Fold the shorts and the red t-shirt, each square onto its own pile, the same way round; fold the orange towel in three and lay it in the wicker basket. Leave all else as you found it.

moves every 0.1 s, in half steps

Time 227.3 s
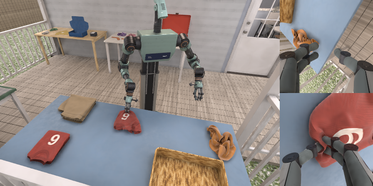C536 R476737499489590459477457413000t500485643i512499645m488499644e459676599 L627702504495580440483559579032t500525645i512476647m488476647e642667617

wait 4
R498500500
hold
hold
R500500500
hold
hold
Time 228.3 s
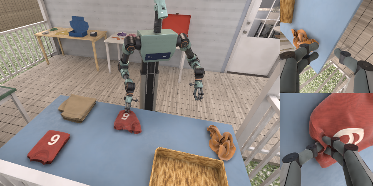C536 R476738499489591459476457413000t500485643i512499645m488499644e459676599 L627702504495580440483559579032t500525645i512476647m488476647e642667617

Rt500525486i500482488m500484489
Rt500510495i500500496m500501497
Rt500493501i500521501m500522502
Rt500485503i500525502m500526503
Rt500482504i500529502m500529503
Rt500489502i500517501m500516501
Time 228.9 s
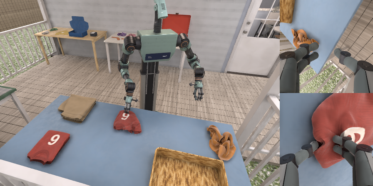C536 R476738499489591459476458413030t500475645i512521646m488522647e459676599 L627702504495580440483559579032t500525645i512476647m488476647e642668617

Rt500496500i500507500m500506500
hold
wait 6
R501478512504500499500
R505454519508500498500
R508442508510500498500
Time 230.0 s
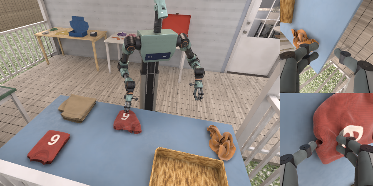C536 R476735501489591461476459412041t500471645i512528646m488528647e458675599 L627702504495580440483559579032t500525645i512476647m488476647e642667617

R510442489512500497500
R512446471512500497500
R513452460512500497500
R516458453513500495500
R515466449514500497500
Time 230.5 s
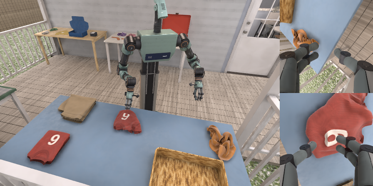C536 R480720494492595471475470408041t500471645i512528646m488528647e457681584 L627702504495580440483559579032t500525645i512476647m488476647e642668617

R514470445512498497500
R516478445512496497500
R517482441512496497500
R517488441514496497500
R514494439511496495500
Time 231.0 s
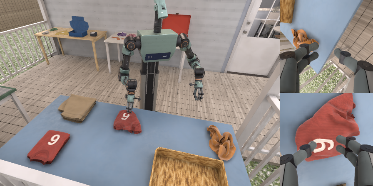C536 R484715479495598482477482404041t500471645i512528646m488528647e464684560 L627702504495580440483559579032t500525645i512476647m488476647e642668617

R514498439511496495500
R515500441510498498500
R517504441508498498500
R515508441508500498500
R513512441508500498500
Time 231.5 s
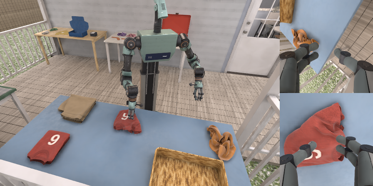C536 R489716463498600492479492403041t500471645i512528646m488528647e472682542 L627702504495580440482559579032t500525645i512476647m488476647e642667617

R510514440508500498500
R510516446506500499500
R507508468
R502502489
R499498502
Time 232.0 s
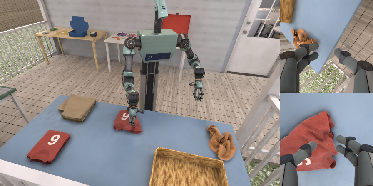C536 R491719452499600497479496402041t500471645i512528646m488528647e476677530 L627702504495580440482559579032t500525645i512476647m488476647e642667617

hold
hold
hold
R509518496504500499500
R520536489508500498500
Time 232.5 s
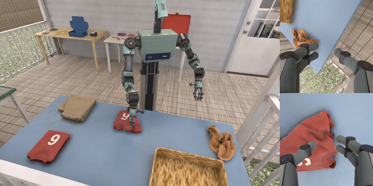C536 R492720452499600497479497402041t500471645i512528646m488528647e477677530 L627702504495580440483559579032t500525645i512476647m488476647e642667617

R523544486508500498500
R524544488508500498500
R522544489508500498500
R519546492506500499500
R511548495
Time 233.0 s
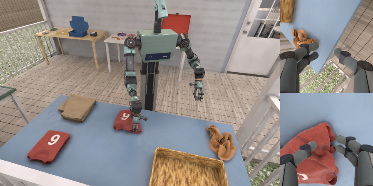C536 R498733448500600505479505402041t500471645i512528646m488528647e483674524 L627702504495580440482559579032t500525645i512476647m488476647e642667617

R504548499500500498500
R498538500
R496526501
R499516502
R499510502
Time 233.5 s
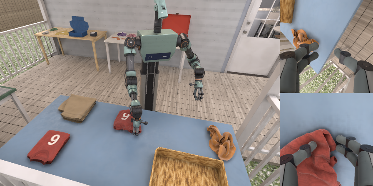C536 R498742448501600505479505402041t500471645i512528646m488528647e484673523 L627702504495580440483559579032t500525645i512476647m488476647e642667617

hold
Rt500501500
R499502502
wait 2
Rt500505500i500495500m500495500
hold
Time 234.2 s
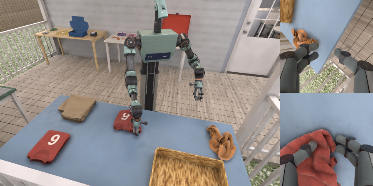C536 R498743448501600505479505402039t500472645i512527646m488527646e484673523 L627702504495580440483559579032t500525645i512476647m488476647e642667617

hold
Rt500505500i500496500m500495500
Rt500505500i500496500m500496500
Ri500496500m500496500
Rt500505500i500496500m500496500
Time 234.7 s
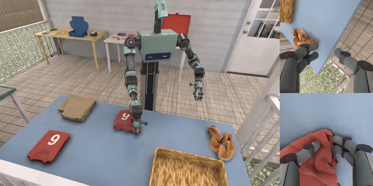C536 R498743448501600505479505402026t500478645i512521646m488521646e484673523 L627702504495580440482559579032t500525645i512476647m488476647e642667617

Rt500505500i500496500m500496500
Rt500505500i500496500m500496500
Rt500505500i500496500m500496500
Rt500505500i500496500m500496500
Rt500505500i500496500m500496500
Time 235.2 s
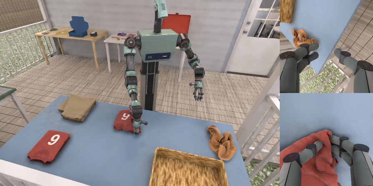C536 R498743448501600505479505402015t500483646i512515646m488516646e484673523 L627702504495580440483559579032t500525645i512476647m488476647e642667617

Rt500505500i500495500m500495500
Rt500505500i500495500m500495500
Rt500505500i500495500m500495500
Rt500501500i500495500m500495500
Ri500495500m500495500
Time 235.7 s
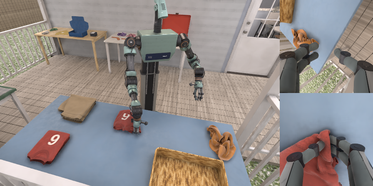C536 R498742448501600505479505402005t500488646i512510647m488510647e484673523 L627702504495580440482559579032t500525645i512476647m488476647e642667617

Ri500494500m500495500
Ri500494500m500494500
Ri500494500m500494500
Ri500494499m500494499
Rt500514494i500489494m500489494
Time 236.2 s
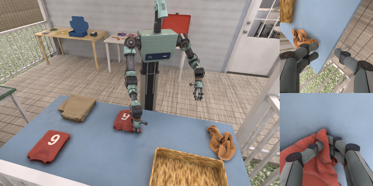C536 R498743448501600505479505402000t500487646i512503647m488503647e484673523 L627702504495580440482559579032t500525645i512476647m488476647e642667617

Rt500527486i500479488m500480489
Rt500535478i500473483m500474483
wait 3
Rm500475484
hold
hold
R498476511496496499500
R500450518491492498500
R501436520487490499500
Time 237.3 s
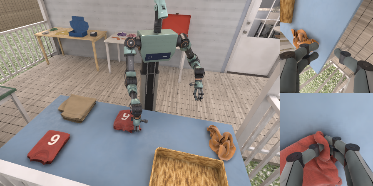C536 R499738449502600502481502402000t500489645i512502646m488503646e483675527 L627702504495580440482559579032t500525645i512476647m488476647e642667617

R502434518483490498500
R503432512481492496500
R503434505480492494500
R504434501478490495500
R504436501476490493500t500532480
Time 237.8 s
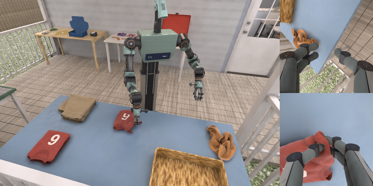C536 R500721451506599484490485402000t500489645i512502646m488503647e480680536 L627702504495580440483559579032t500525645i512476647m488476647e642667617

R504436499475490491500
R504432499475490489500
R504434501477488489500
R507438503479486489500
R509438504479484489500
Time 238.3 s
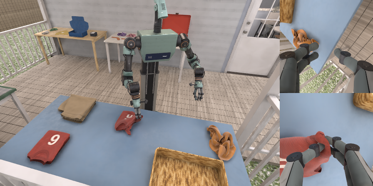C536 R502704451517592465498465406000t500490645i512502646m488503647e473682542 L627702504495580440483559579032t500525645i512476647m488476647e642667617

R512438507479484489500
R513440511479484489500
R515442513481484490500
R518442514481482490500
R520440516481480488500
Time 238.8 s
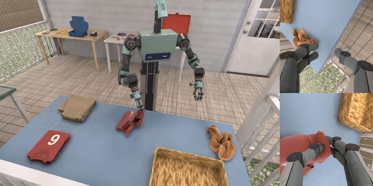C536 R506688453532582452507448415000t500490645i512502646m488504647e465681545 L627702504495580440483559579032t500525645i512476647m488476647e642667617

R521442520483480488500
R522442522483480490500
R522446524483482490500
R522450524485482489500
R514466517490488492500
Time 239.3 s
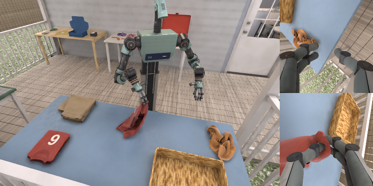C536 R512673458548570448515435426000t500490644i512502646m488504647e455679546 L627702504495580440483559579032t500525645i512476647m488476647e642667617

hold
R500498502
hold
hold
hold
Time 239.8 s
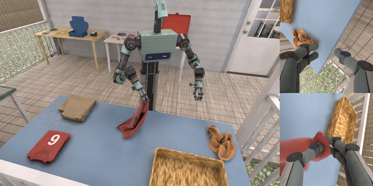C536 R513672459550569448516433427000t500490644i512502646m488504647e454679546 L627702504495580440483559579032t500525645i512476647m488476647e642667617

B501496494
B504487481
B507475465
B510464450
B512455438
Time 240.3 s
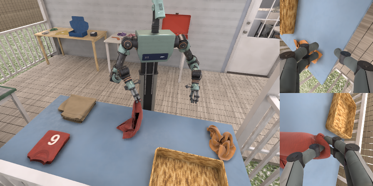C536 R494671457545569443509433426000t500490644i512502646m488504647e441679549 L611702492489579440490559580032t500525645i512476647m488476647e634668603

B512451431
B512449428
B512449428
B512453433
B510459442
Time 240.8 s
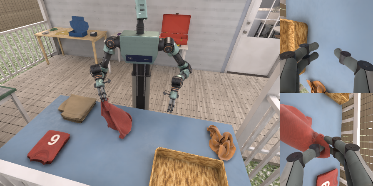C536 R434672462529569434490433426000t500490644i512502646m488504647e408679564 L556702466475580445510559580032t500525645i512476647m488476647e608667567

B508468454
B506478468
B503491485
hold
hold
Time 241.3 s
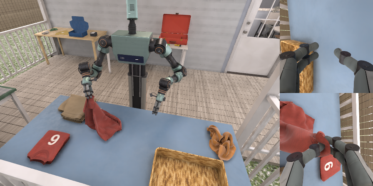C536 R411672468523569431483433428000t500490644i512502646m488504647e396679572 L533702460470580448519559579032t500525645i512476647m488476647e596667555

hold
hold
hold
hold
hold
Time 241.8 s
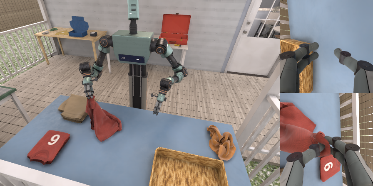C536 R412672468523569431483433428000t500490644i512502646m488504647e397679572 L534702460470580448518559579032t500525645i512476647m488476647e596667555

hold
hold
hold
hold
hold
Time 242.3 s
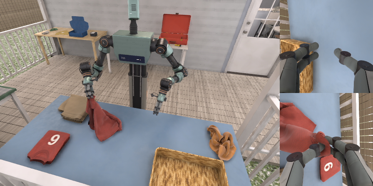C536 R412672468523569431483433428000t500490644i512502646m488504647e396679572 L534702460470580448518559579032t500525645i512476647m488476647e596667555

hold
hold
hold
hold
hold
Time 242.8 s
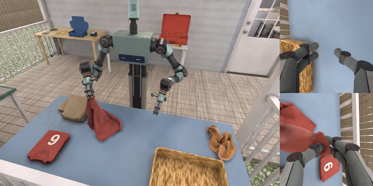C536 R412672468523569431483433428000t500490644i512502646m488504647e396679572 L534702460470580448518559579032t500525645i512476647m488476647e596667555

hold
hold
hold
hold
hold
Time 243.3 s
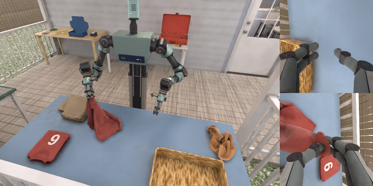C536 R412672468523569431483433428000t500490644i512502646m488504647e396679572 L534702460470580448518559579032t500525645i512476647m488476647e596667555

hold
hold
hold
hold
R512478491496494499500 L496506493502506500500
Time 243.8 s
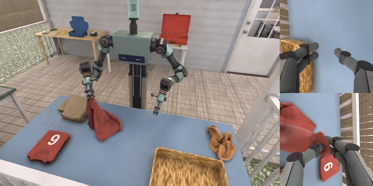C536 R412672468523569431483433428000t500490644i512502646m488504647e396679572 L534702460470580448519559579032t500525645i512476647m488476647e596667555

R524460480489488498500 L490514482506512501500
R531450474487486499500 L484516477507516503500
R531450474487486499500 L481512480507516503500
R532448478487486499500 L480508484505516503500
R533446482488484501500 L478506487503518505500
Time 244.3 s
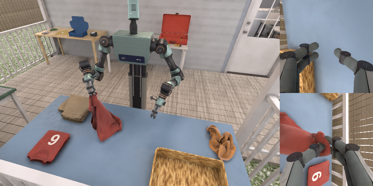C536 R421659461532561428491426434000t500490644i512502647m488504647e402679561 L529706454461582457529555579032t500525645i512476647m488476647e588673549

R531446484488484501500 L479504489503516505500
R533446484488484501500 L476502487503516505500
R531448484488486501500 L474500488502516508500
R532446486485486499500 L475498489500516508500
R533446490486484501500 L475496489500516508500
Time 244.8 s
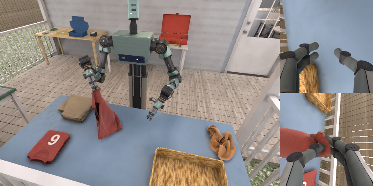C536 R429645456542553426501419442000t500490644i512502646m488504647e408677549 L523706451450579465537556575032t500525645i512476647m488476647e582676544

R533446492486484501500 L473494492500516508500
R533444492486484501500 L473492492499516506500
R532444495486484501500 L473492492499516506500
R532444497484484504500 L471492492498514509500
R532446497486486503500 L471490492498514509500
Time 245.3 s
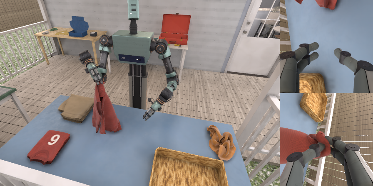C536 R438631454552545427510412454000t500490644i512502646m488504647e414673538 L515705448440575472543559569032t500525645i512476647m488476647e576678538

R533446500486486503500 L474488494498514509500
R533444502484484504500 L474486494496516509500
R534444504484484504500 L472486494496516509500
R530450503486486501500 L474488494498514509500
R519468504490490502500 L483492498
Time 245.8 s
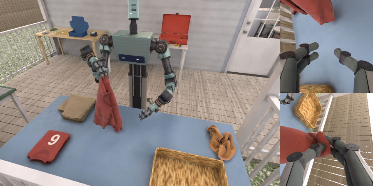C536 R447617454560537429518407467000t500490644i512502646m488504647e421668529 L508702446431570479546564561032t500525645i512476647m488476647e571679533

R507486504496496501500 L494496501499502502500
hold
hold
hold
hold
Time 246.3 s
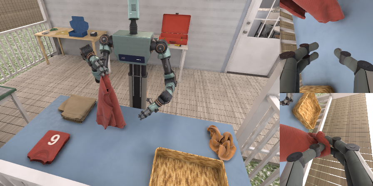C536 R447617454561537429519407468000t500490644i512502646m488504647e422667528 L508702446431569479546564561032t500525645i512476647m488476647e570679533

hold
L499498502
R499498502
hold
hold
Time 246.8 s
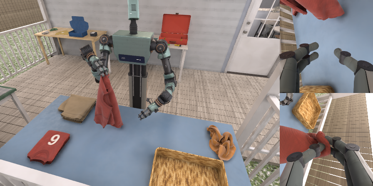C536 R447617454561537429518407468000t500490644i512502646m488504647e421667528 L508702446431569479546564561032t500525645i512476647m488476647e570679533

hold
hold
hold
hold
hold
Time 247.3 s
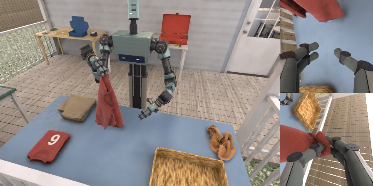C536 R447617454561537429518407468000t500490644i512502646m488504647e421667528 L508702446431569479546564561032t500525645i512476647m488476647e570679533

hold
hold
hold
hold
hold
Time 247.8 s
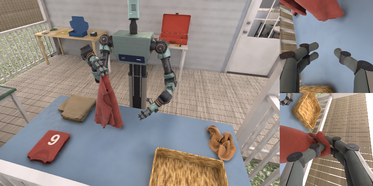C536 R447617454561537429518407468000t500490644i512502646m488504647e421667528 L508702446431569479546564561032t500525645i512476647m488476647e570679533

hold
hold
hold
hold
hold
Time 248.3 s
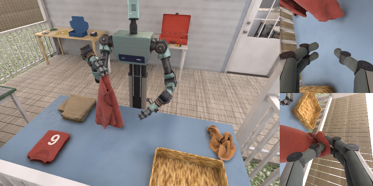C536 R447617454561537429518407468000t500490644i512502646m488504647e421667528 L508702446431569479546564561032t500525645i512476647m488476647e570679533

hold
hold
hold
hold
hold
L498498500502500501500t500501500i500499500
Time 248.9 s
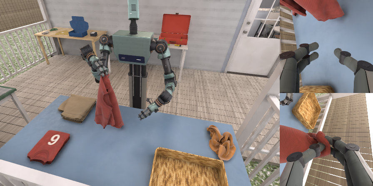C536 R447617454561537429518407468000t500490644i512502646m488504647e421667528 L508702446431569479546564561032t500525645i512476647m488476647e570679533

L491502498508494508500t500509500i500491500m500491500
L484504493516488515500
L479506491521486518500t500508500
L479506489521486520500
L479506491521486520500
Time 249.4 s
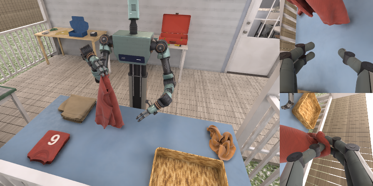C536 R447617454561537429518407468000t500490644i512502646m488504647e421667528 L504703444424563482532560573049t500534645i512468647m488467647e567680531

L479504491521486520500
L479504491521486520500
L479504491521486520500
L481504490521486520500
L481504490521488518500
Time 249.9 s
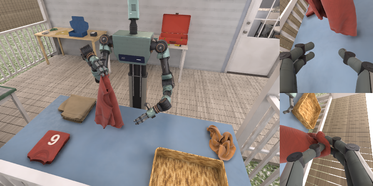C536 R447617454561537429518407468000t500490644i512502646m488504647e421667528 L498705441416552483512548587050t500534645i512467647m488467647e563680529

L481504490521488518500
L481502488523486519500
L481502490523486519500
L481502490523488519500
L481502490521488518500
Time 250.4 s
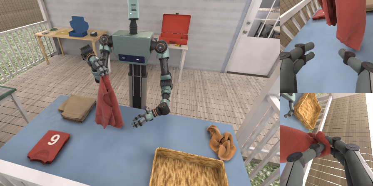C536 R447617454561537429518407468000t500490644i512502646m488504647e421667528 L493706437410540483495530595050t500534645i512467647m488467647e559680526

L481502490523488517500
L483502490523488517500
L483502488523488519500
L483502488523488519500
L484502492522490515500
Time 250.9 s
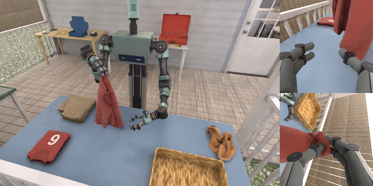C536 R447617454561537429518407468000t500490644i512502646m488504647e421667528 L488707434406529480481507598050t500534645i512467647m488467647e555680524

L491502496514494509500
hold
hold
hold
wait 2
L499496502
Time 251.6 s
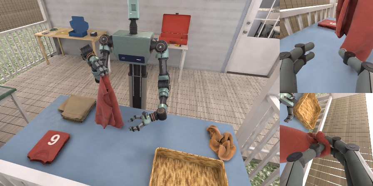C536 R447617454561537429518407468000t500490644i512502646m488504647e421667528 L487707433406526479478500598050t500534645i512467647m488467647e554680523

hold
hold
hold
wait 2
L486490503501508496500t500499500i500502500m500502500
L473482506500516492500t500497499i500503499m500503499
